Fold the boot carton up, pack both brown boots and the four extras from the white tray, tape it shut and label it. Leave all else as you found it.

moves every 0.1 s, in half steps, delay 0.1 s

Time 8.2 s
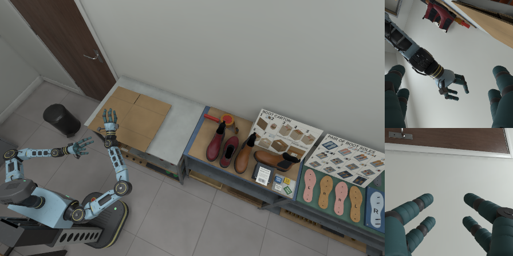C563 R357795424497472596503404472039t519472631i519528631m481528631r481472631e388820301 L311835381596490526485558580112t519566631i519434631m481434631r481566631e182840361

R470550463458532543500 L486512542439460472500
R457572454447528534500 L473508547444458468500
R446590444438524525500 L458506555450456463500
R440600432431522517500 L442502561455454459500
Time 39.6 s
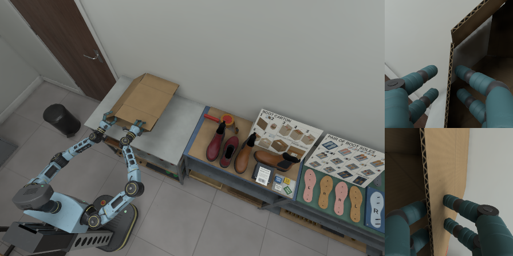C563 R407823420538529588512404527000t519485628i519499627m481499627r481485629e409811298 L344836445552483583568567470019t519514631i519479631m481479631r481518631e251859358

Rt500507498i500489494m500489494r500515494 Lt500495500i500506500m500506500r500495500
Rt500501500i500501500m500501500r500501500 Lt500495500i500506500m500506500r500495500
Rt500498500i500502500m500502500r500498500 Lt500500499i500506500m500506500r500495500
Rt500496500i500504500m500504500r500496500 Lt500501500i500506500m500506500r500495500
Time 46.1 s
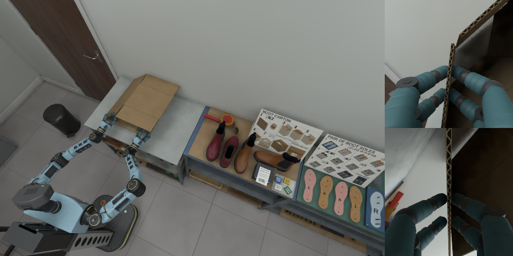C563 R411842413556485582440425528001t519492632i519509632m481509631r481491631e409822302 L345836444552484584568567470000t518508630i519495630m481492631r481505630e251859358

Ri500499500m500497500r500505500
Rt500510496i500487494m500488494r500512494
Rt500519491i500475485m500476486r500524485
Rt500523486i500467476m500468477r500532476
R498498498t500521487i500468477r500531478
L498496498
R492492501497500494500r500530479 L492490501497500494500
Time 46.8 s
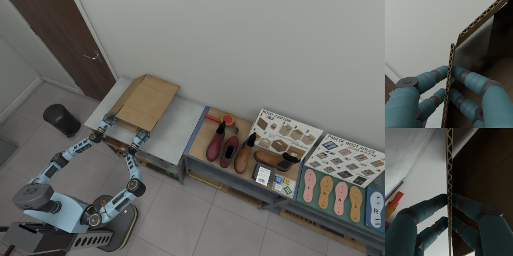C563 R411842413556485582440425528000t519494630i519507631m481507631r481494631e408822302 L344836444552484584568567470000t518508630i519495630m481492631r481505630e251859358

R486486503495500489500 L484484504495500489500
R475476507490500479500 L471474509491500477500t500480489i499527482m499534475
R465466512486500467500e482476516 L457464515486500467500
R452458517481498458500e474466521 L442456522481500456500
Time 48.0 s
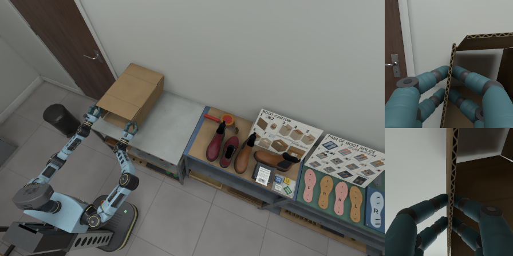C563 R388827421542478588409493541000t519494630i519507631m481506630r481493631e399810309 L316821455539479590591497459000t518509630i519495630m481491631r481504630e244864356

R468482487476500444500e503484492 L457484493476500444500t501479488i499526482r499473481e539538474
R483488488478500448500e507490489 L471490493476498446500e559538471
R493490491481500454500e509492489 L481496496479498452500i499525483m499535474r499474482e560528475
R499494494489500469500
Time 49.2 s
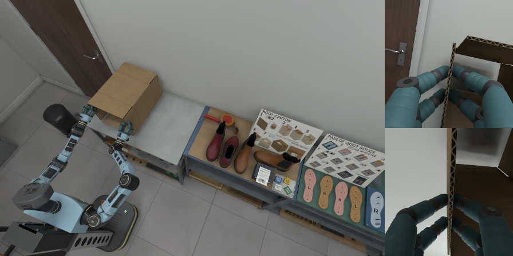C563 R381825419539478589409506541000t519494629i519507631m481506630r481493631e400813309 L309819454537480591590484460000t519509630i519495630m481492631r481505630e245867354

Rt500519490m500470479e493502507 L500496496504500504500
hold
hold
R500498496502500500500
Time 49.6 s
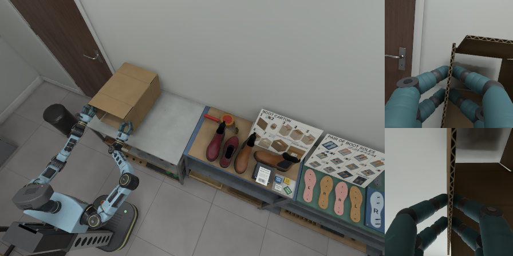C563 R381825419540478589409501541000t519494630i519507631m481506630r481493631e399813309 L309819454537480591591489460000t519509630i519495630m481492631r481505630e244867354

hold
R500494496 L498494496
R500488498e496492504 L498488496e496486502
R500480498e496484504 L498480498e496478502
R500472498e496476504 L498470498e500470502
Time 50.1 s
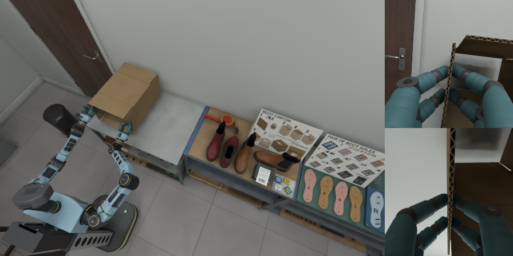C563 R381824419540478589409501541000t519494630i519507630m481506630r481493631e399811309 L309817454537480591591489460000t519509630i519495630m481492631r481505630e243865354

R500464496e496470502 L500464496e504466500
R500456496e498462502 L500454496e506460499
R500448496e498454502 L500448496e506452499
R500440496e498450502 L500440496e506446501
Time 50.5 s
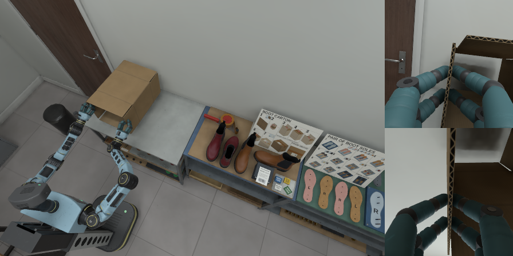C563 R381817419540478589409501541000t519494630i519507630m481506630r481493631e399804309 L309810454537480591591489460000t519509630i519495630m481492631r481505630e243858355

R500434496e498446502 L500434496e506442503
R500434498e498446502 L500432496e506442503
R500440498e496448502 L498438498e506446501
R500446498e496452504 L498444498e506450499
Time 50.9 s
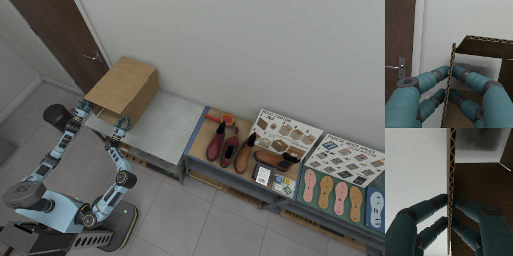C563 R381806419540478589409501541000t519494630i519507630m481506630r481493631e399795309 L309800454537480591591489460000t519509630i519495630m481492631r481505630e243848355

R500448496e496452504 L498448498e506452499
R500446496e498454502 L500446496e506452499
R500448496e498454502 L500448496e506452499
R500446496e498454504 L500446496e506450499
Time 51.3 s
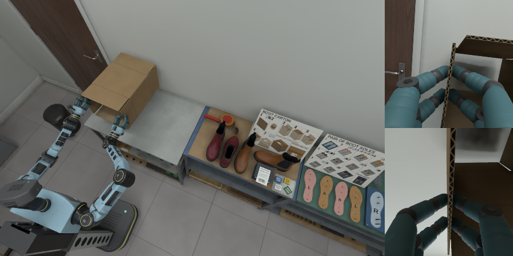C563 R381797419540478589409501541000t519494630i519507630m481506630r481493631e399786309 L309791454537480591591489460000t519509630i519495630m481492631r481505630e243839355

R500446496e496452504 L500444496e506448499
R500446498e496450504 L498444496e506448499
R500444498e496450504 L498442496e506448499
R500446496e496450504 L498444496e506450499
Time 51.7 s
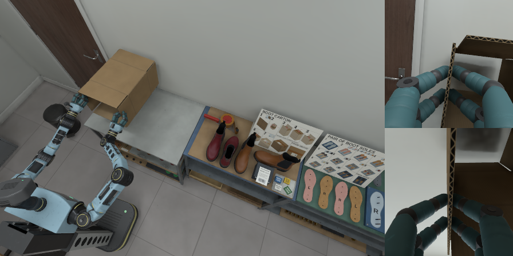C563 R381788419540478589409501541000t519494630i519507630m481506630r481493631e399777309 L309782454537480591591489460000t519509630i519495630m481492631r481505630e243830355

R500446496e498452502 L500446496e506450499
R500448496e498454504 L500448496e506450499
R500444496e498452504 L500444496e506448499
R500444496e496450504 L498444496e506448499
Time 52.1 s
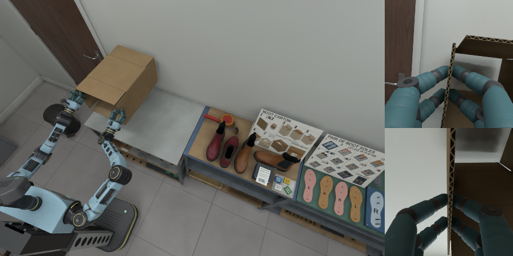C563 R381779419540478589409501541000t519494630i519507630m481506630r481493631e399768309 L309773454537480591591489460000t519509630i519495630m481492631r481505630e243821355

R500446496e496450504 L498444496e506448499
R500444496e496450504 L498444496e506448499
R500446498e496450504 L500444498e506448499
R500442498e496450502 L500442498e508448501
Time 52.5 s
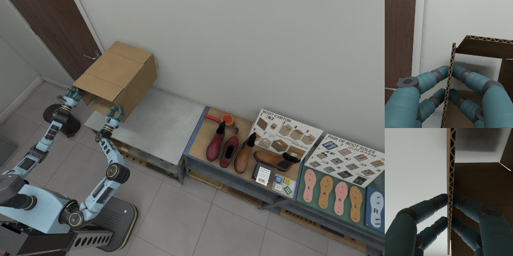C563 R381770419540478589409501541000t519494630i519507630m481506630r481493631e399758309 L309764454537480591591489460000t519509630i519495630m481492631r481505630e243812355

R500448496e496454504 L500448496e506452499
R500446496e498454502 L500446496e506450499
R500448496e498454504 L500446496t500478487i499525484m499534474r499474482e506450499
R500446496e496452504 L498444496e506448499
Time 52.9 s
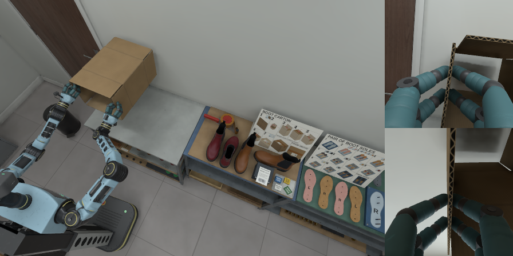C563 R381761419540478589409501541000t519494630i519507630m481506630r481493631e399750309 L309755454537480591591489460000t519509630i519495630m481492631r481505630e243803355

R500446496e496450504 L498444496e506448499
R500444496e496450504 L498442496e506448499
R500444496e496450504 L500444496e506448499
R500446496e496452504 L500444496e506448499
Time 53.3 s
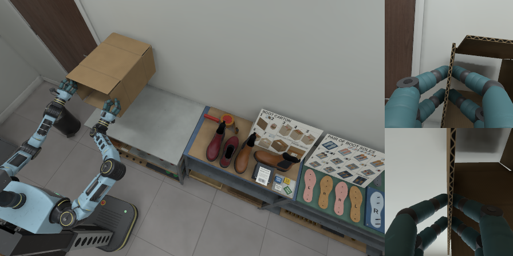C563 R381752419540478589409501541000t519494630i519507630m481506630r481493631e399741309 L309746454537480591591489460000t518509630i519495630m481492630r481505630e243794355

R500444496e496452504 L500444496e506448499
R500444496e496452504 L498444496e506448499
R500444496e496450504 L498444496e506448499
R500446496e496450504 L498444496e506448499
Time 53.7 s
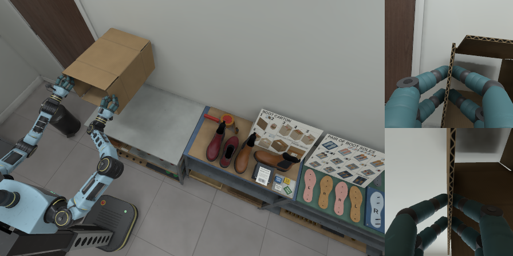C563 R381743419540478589409501541000t519494630i519507630m481506630r481493631e399731309 L309737454537480591591489460000t518509630i519495630m481492630r481505630e243785355

R500446496e496452504 L500444496e506448499
R500446496e496452504 L500446496e506450499
R500448496e496454504 L500446496e506450499
R500450496e496454504 L499450494e506452497
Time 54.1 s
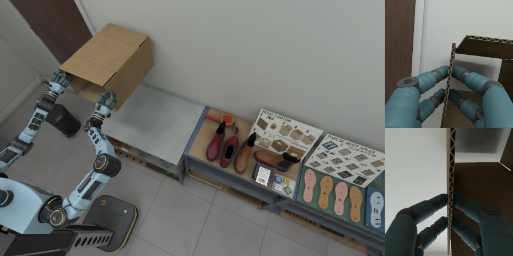C563 R381734419540478589409501541000t519494630i519507630m481506630r481493631e399722309 L309728454537480591591489460000t518509630i519495630m481492630r481505630e243776355

R500456496e497456506 L497454494e508454495
R500464496e497464506 L498462496e508462495
R500474496e496474504 L498472496e508472497
R500482496 L500480496i499525483m499535474r499474483e506484499
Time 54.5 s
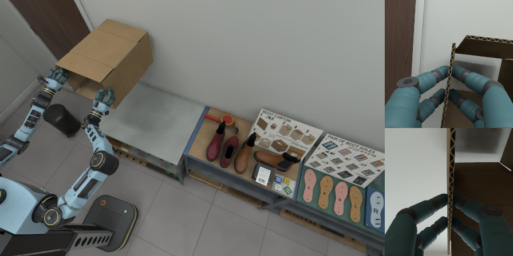C563 R381728419540478589409501541000t519494630i519507630m481506630r481493631e399715309 L309722454537480591591489460000t518509630i519495630m481492630r481505630e243769354

Le506492501
hold
hold
hold
R498496498498500500500 L496494496498500498500
